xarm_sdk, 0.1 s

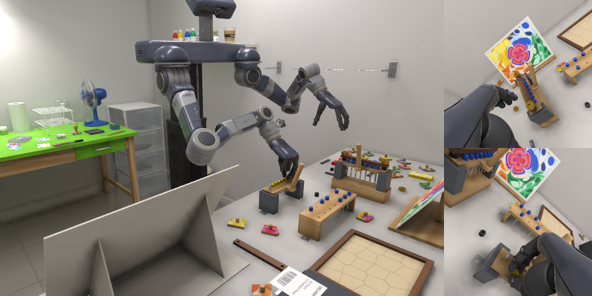R 426 36 94, 0 0 -100, 100 1 0, 3, tips 15 37 124, 23 53 125, 7 58 125, -10 43 56, -22 42 51. L 462 271 249, 0 0 -100, -100 0 0, 96, tips 15 12 123, 21 -106 124, 4 -106 125, -13 -107 122, -28 -104 102. Base. Camera 958 -848 509, -67 68 -29, 71 70 -1
right.set_servo_cartesian([426.4, 35.5, 94.4, 179.9, 0.2, 90.6])
right.set_gripper_position(28)
right.move_thumb(15.1, 37.5, 124.1)
right.move_index(23.5, 52.9, 124.9)
right.move_middle(6.5, 58.4, 125.0)
right.move_ring(-10.0, 42.5, 56.1)
right.move_little(-21.9, 41.5, 51.1)
left.set_servo_cartesian([462.1, 270.5, 249.2, 180.0, -0.3, -90.0])
left.set_gripper_position(850)
left.move_thumb(15.1, 12.0, 123.1)
left.move_index(21.1, -105.7, 124.2)
left.move_middle(4.0, -106.2, 125.3)
left.move_ring(-12.5, -106.9, 121.5)
left.move_little(-28.1, -104.4, 102.2)
base.move(0.0, 0.0, 0.0)

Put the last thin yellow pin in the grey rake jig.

right.set_servo_cartesian([426.1, 35.8, 110.3, 179.9, 0.2, 90.7])
right.set_gripper_position(66)
right.move_thumb(15.1, 35.0, 124.1)
right.move_index(23.5, 56.5, 125.0)
right.move_middle(6.5, 60.9, 125.0)
right.move_ring(-10.1, 42.8, 56.1)
right.move_little(-21.3, 41.1, 51.4)
left.set_servo_cartesian([462.1, 270.6, 249.3, 180.0, -0.2, -90.0])
base.move(-0.1, -0.1, 0.0)
